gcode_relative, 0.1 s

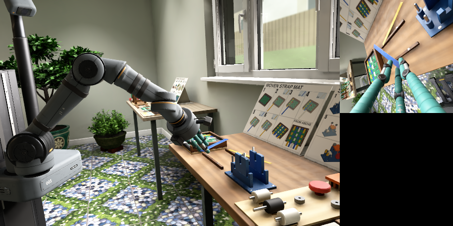R 631 273 72, 28 65 -70, 66 -66 -35, 23. Base. Camera 809 -665 384, -30 94 -17, 95 29 -8

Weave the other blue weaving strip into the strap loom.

G91 G1 X-10.8 Y2.0 Z-0.4 A0.3 B0.0 C-3.2 S20.0
